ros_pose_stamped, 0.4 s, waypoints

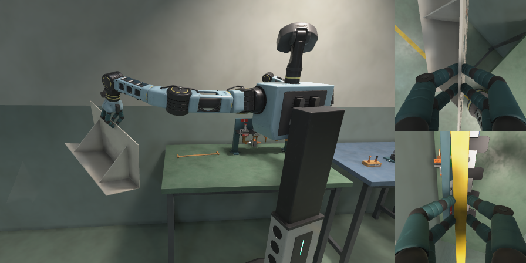R 567 -269 393, 23 -5 -97, -95 20 -24, 13, tips 19 -14 129, 19 15 130, -19 15 131, -19 -14 130. L 367 749 411, 36 11 -93, 47 -88 8, 0, tips 19 7 129, 19 -5 130, -19 -6 130, -19 7 130. Base. Camera -678 740 697, 88 -36 -31, -37 -93 3
right_pose: {position: {x: 0.5675, y: -0.2691, z: 0.3926}, orientation: {x: -0.626, y: 0.771, z: -0.093, w: 0.076}}
right_gripper: {position: 0.0130}
right_thumb: {thumb_x: 0.0187, thumb_y: -0.0138, thumb_z: 0.1295}
right_index: {index_x: 0.0186, index_y: 0.0154, index_z: 0.1303}
right_middle: {middle_x: -0.0186, middle_y: 0.0153, middle_z: 0.1306}
right_ring: {ring_x: -0.0186, ring_y: -0.0139, ring_z: 0.1298}
left_pose: {position: {x: 0.3672, y: 0.7494, z: 0.4110}, orientation: {x: -0.950, y: -0.245, z: -0.193, w: 0.006}}
left_gripper: {position: 0.0000}
left_thumb: {thumb_x: 0.0188, thumb_y: 0.0074, thumb_z: 0.1293}
left_index: {index_x: 0.0186, index_y: -0.0053, index_z: 0.1302}
left_middle: {middle_x: -0.0186, middle_y: -0.0058, middle_z: 0.1301}
left_ring: {ring_x: -0.0186, ring_y: 0.0071, ring_z: 0.1301}
base: {forward: 0.0000, left: 0.0000, turn_left: 0.000}

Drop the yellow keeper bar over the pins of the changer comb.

right_pose: {position: {x: 0.5679, y: -0.2675, z: 0.3938}, orientation: {x: -0.626, y: 0.771, z: -0.094, w: 0.074}}
right_gripper: {position: 0.0004}
right_thumb: {thumb_x: 0.0187, thumb_y: 0.0132, thumb_z: 0.1145}
right_index: {index_x: 0.0186, index_y: -0.0270, index_z: 0.0978}
right_middle: {middle_x: -0.0186, middle_y: -0.0286, middle_z: 0.0956}
right_ring: {ring_x: -0.0186, ring_y: 0.0261, ring_z: 0.0998}
left_pose: {position: {x: 0.3677, y: 0.7510, z: 0.4109}, orientation: {x: -0.950, y: -0.244, z: -0.193, w: 0.006}}
left_thumb: {thumb_x: 0.0190, thumb_y: -0.0084, thumb_z: 0.1205}
left_index: {index_x: 0.0196, index_y: 0.0227, index_z: 0.1101}
left_middle: {middle_x: -0.0176, middle_y: 0.0192, middle_z: 0.1151}
left_ring: {ring_x: -0.0176, ring_y: -0.0219, ring_z: 0.1101}
base: {forward: -0.0329, left: -0.0141, turn_left: -0.075}
